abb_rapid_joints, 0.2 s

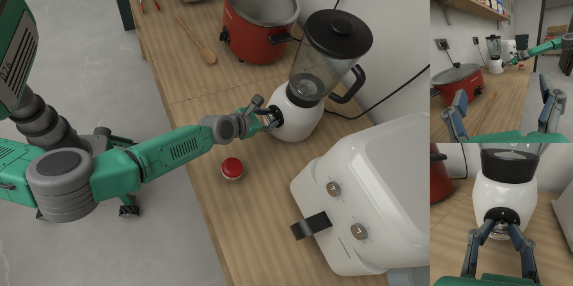R joints 102 24 59 66 66 9 56, 813 -150 90, 79 43 -43, 43 -90 -12, 33. L joints 129 102 70 138 121 24 -14, 410 321 279, 68 -73 -7, -72 -68 14, 116. Torso joints 236. Base. Camera 583 -573 740, 8 46 -88, 100 -5 7
T_ROB_R: MoveAbsJ [101.9,23.8,58.9,66.4,65.9,9.4,55.7], vmax, fine, tool0;
T_ROB_R: g_MoveTo 32.7;
T_ROB_L: MoveAbsJ [129.3,102.1,69.7,137.6,120.9,23.6,-13.7], vmax, fine, tool0;
T_ROB_L: g_MoveTo 116.0;
Set_torso [236.1];
Set_base [0.0,0.0,0.0];

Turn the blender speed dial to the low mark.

T_ROB_R: MoveAbsJ [100.4,24.4,62.9,68.0,54.0,14.9,56.2], vmax, fine, tool0;
T_ROB_R: g_MoveTo 17.7;
T_ROB_L: MoveAbsJ [129.3,102.2,69.7,137.6,120.9,23.7,-13.7], vmax, fine, tool0;
Set_base [0.0,0.1,0.0];
